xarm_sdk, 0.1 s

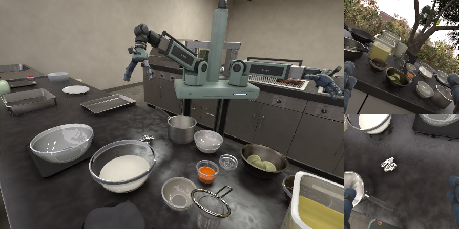R 387 -531 293, 43 -7 -90, -45 -88 -14, 126, tips 0 -75 146, 12 74 147, -12 74 147. L 545 332 302, 69 -72 -7, -63 -64 43, 126, tips 0 75 145, 12 -74 147, -12 -74 147. Camera 1262 -418 492, -90 7 -42, 6 100 3
right.set_servo_cartesian([387.0, -531.4, 292.6, -170.9, -24.2, -30.8])
right.set_gripper_position(850)
right.move_thumb(0.0, -74.9, 145.6)
right.move_index(11.5, 73.6, 146.7)
right.move_middle(-11.5, 73.6, 146.7)
left.set_servo_cartesian([545.3, 331.7, 301.6, 99.1, -63.9, 35.5])
left.set_gripper_position(850)
left.move_thumb(0.0, 75.2, 145.4)
left.move_index(11.5, -74.1, 146.5)
left.move_middle(-11.5, -74.1, 146.5)

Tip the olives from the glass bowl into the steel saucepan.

right.set_servo_cartesian([386.7, -531.5, 266.3, -170.9, -24.3, -30.8])
left.set_servo_cartesian([545.0, 331.7, 275.3, 99.1, -63.9, 35.5])
